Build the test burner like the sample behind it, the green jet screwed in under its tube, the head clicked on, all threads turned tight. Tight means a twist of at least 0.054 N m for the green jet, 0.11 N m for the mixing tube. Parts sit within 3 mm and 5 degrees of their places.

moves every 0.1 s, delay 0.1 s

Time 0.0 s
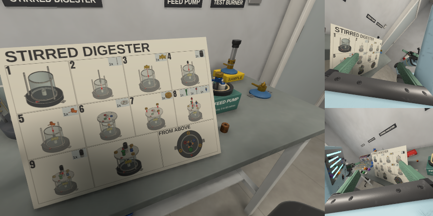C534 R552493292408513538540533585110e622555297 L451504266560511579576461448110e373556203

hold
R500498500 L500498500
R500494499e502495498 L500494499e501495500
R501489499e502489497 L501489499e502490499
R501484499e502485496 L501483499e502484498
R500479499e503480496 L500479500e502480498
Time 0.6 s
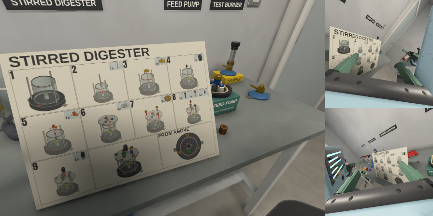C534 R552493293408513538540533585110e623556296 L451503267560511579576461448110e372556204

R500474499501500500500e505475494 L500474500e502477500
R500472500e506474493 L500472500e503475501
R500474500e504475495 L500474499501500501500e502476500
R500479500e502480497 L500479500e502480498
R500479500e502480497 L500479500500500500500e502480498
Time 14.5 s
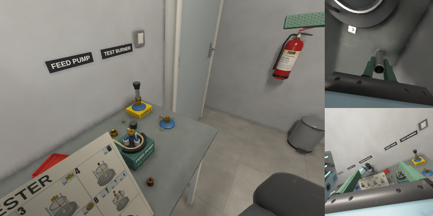C534 R543496308408513538540533585110e617561304 L352617296500600500411500547024e375565223

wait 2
L500495500501500501500
L501489500502500501500
L503478499505501502500
L506468498508503503500
L509458497511504504500
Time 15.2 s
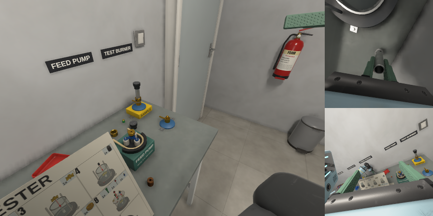C534 R543496308408513538540533585110e617560304 L353608296497600507412494548024e372563217

L512453496514505505500
L515450495516506507500
L517449494516506508500
L517448494516506508500
L517448494516506508500
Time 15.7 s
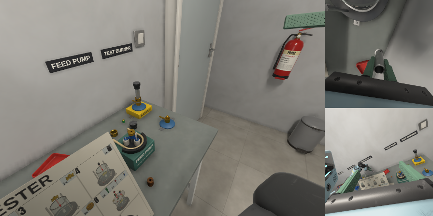C534 R543496308408512538540533585110e617561304 L360582293486592536420468551024e366558201

L517449493516505508500
L517450493516505508500
L516454494514505508500e497488482
L514461495512504507500
L510472496509502505500
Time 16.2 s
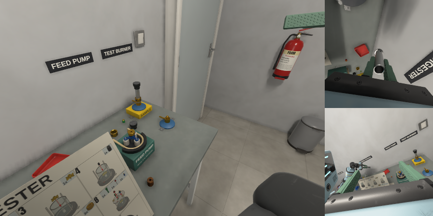C534 R543496308408512538540533585110e617561304 L369557290478576561431444545024e364552191

L506484497505501503500
L502492499
L501497500501500501500
hold
L500500500
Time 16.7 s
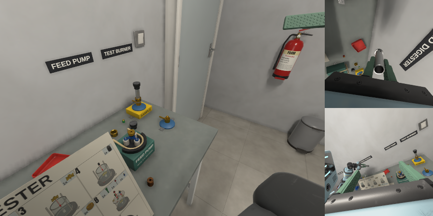C534 R543497308408513538540533585110e617561304 L370552289476572565433439543024e364552190

hold
B501498502
L500500500 B502494505
B504490509
B506485513
B508481517
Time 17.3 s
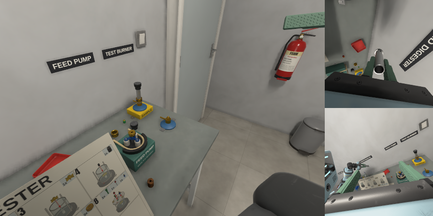C534 R543496308408513538540533585110e617561305 L370552289476572565433439543024e365552191

B509478520
B511475523
B512472526
B513469529
B514467531
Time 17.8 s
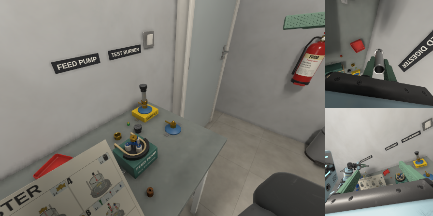C534 R543496308408513538540533585110e617561307 L370552289476572565433439543024e366552190

B515465532
B516463533
B516462534
B516462535
B516463535
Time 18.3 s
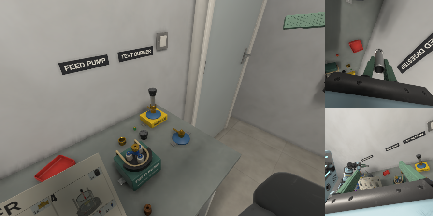C534 R543497308408513538540533585110e617561307 L370552289476572565433439543024e366552190

B516463534
B516464533
B515465532
B514467530
B513470528
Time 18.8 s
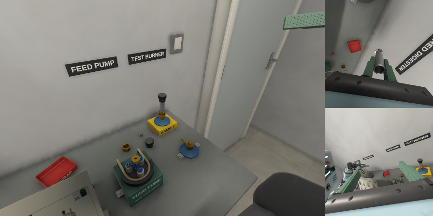C534 R543497308408513538540533585110e617561304 L370552289476572565433439543024e364552190

B511473525
B510475522
B509479519
B507483516
B505486513
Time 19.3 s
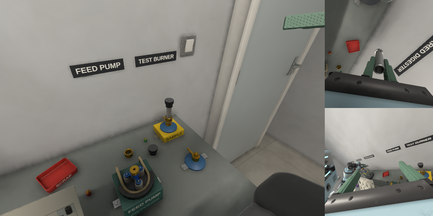C534 R543497308408512538540533585110e617561305 L370552289476572565433439543024e365552190

B504490509
B502495505
hold
hold
hold
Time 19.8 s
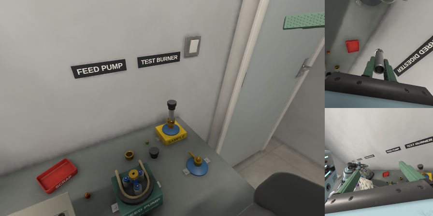C534 R543497308408513538540533585110e617561304 L370552289476572565433439543024e364552190

hold
hold
R498504502501500498500
R494508505503499496493
R489516510505498491500
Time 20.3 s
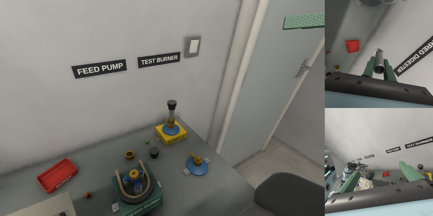C534 R542498309409514538540532586109e617561305 L370552289476572565433439543024e364552190

R485524515508497487492
R480532520511496483500
R476538523512495480492
R475540524512494479500
R476540524512493479492
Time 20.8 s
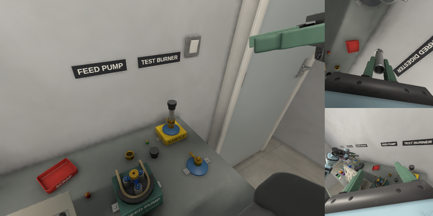C534 R532513318413534535539504592087e617562304 L370552289476572565433439543024e364552190

R476539524512492479500
R476538524512491480491
R481531520509492484500
R487524515506493488500e504478498
R490519513505494490500e491497511
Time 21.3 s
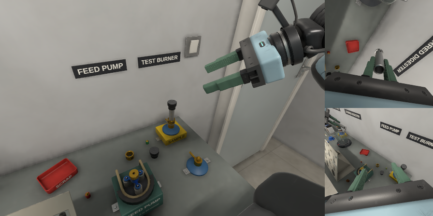C534 R520533330423556531520475595070e621550302 L370552289476572565433439543024e364552190

R488520513505494490492e480510521
R483528517506492487500e470517528
R479536521508488483492
R476540523508485480500
R476540524508485480492
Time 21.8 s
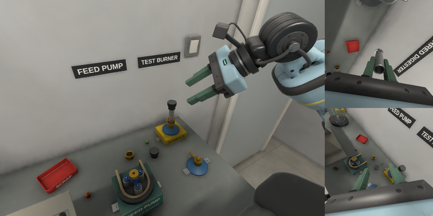C534 R511548339434571526494461592054e605559316 L370552289476572564433439543024e364552190

R477540523507484481500
R478540523506483482493
R478540523505482482500
R478540523504482482500
R477540523503481483500
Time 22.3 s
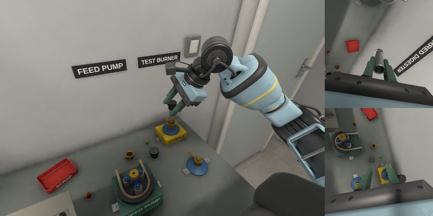C534 R499570351455588517452460578039e584564325 L370552289476572565433439543024e364552190

R478540523502481483497
R478541522501480484500
R478540522500479484500
R479540522499479485500
R480539521499480486500
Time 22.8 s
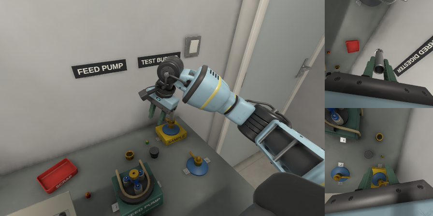C534 R486592363480598507417480552036e561565330 L370552289476572565433439543024e364552190

R483536518498482488500
R486531515498485490500
R491522510498489493500
R494514506499493496500
R497506503500497498500
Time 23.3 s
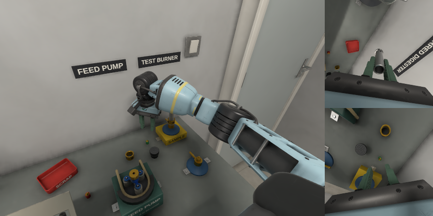C534 R479608371499600500404499527036e543563329 L370552289476572565433439543024e364552190

hold
hold
R501501500
hold
R500502500500497501500
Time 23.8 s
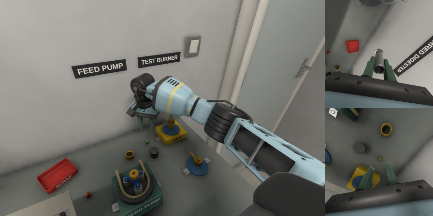C534 R479609372500600500403500526036e542563329 L370552289476572565433439543024e364552190

R499503500500492501500
R500508500500484500500
R500513500500476500500
R500518500500467500500
R499520500500460500500
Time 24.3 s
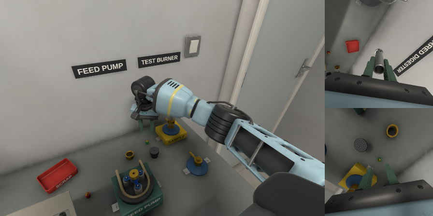C534 R478613372500600500400500497036e543565329 L370552289476572565433439543024e364552190

R499520500500461500500
R499517500500466500500
R500513500500475501500
R500508500500484500500
R500504500500492500500
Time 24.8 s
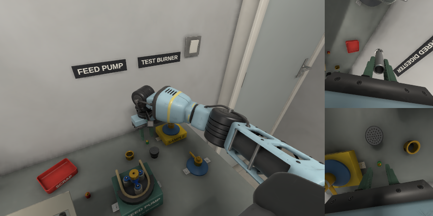C534 R478622372500600500419500441036e542567328 L370552289476572565433439543024e364552190

hold
hold
hold
R500503499
R500508499500500500495
R500513498
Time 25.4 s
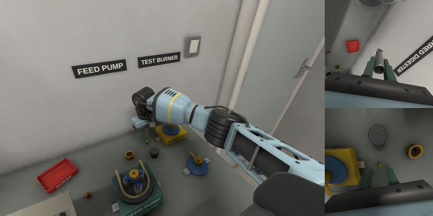C534 R478624372500600500422500438035e542567328 L370552289476572565433439543024e364552190

R500515498500500500495
R500512499
R500507500
R500503500
R500501500
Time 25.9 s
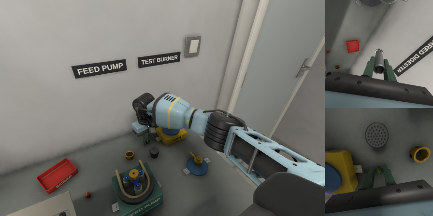C534 R478629371500600500422500437026e541570327 L370552289476572565433439543024e364552190

hold
R500499500500500500474
hold
R500500500
hold
